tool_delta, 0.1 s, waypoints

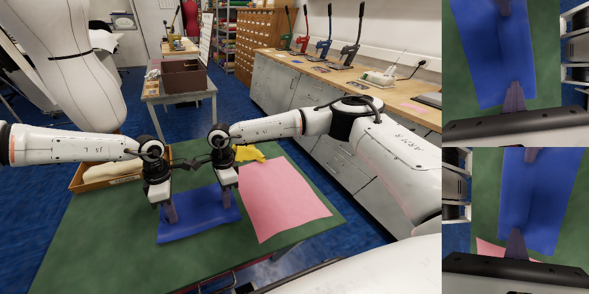R 20 501 244, 9 95 -29, -28 30 91, 0. L -156 501 195, 10 95 -29, 28 -30 -91, 0. Base. Head -17 43. Camera 1298, 0 68 73, 100 0 0

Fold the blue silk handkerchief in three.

R497508492499499501501 L497492493502500500500 B500500500 E498502
